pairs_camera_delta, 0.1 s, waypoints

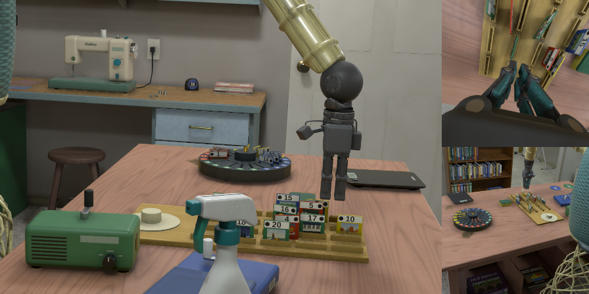R 237 93 1482, -4 98 21, 13 -21 97, 8. Base. Camera 1271, 4 -98 -21

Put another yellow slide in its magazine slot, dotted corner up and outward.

position x=+7 y=+2 z=-1 rotation rx=+0.1 ry=-0.5 rz=-0.1 grip=+1 | base forward=+0 left=+0 turn_left=+0.0
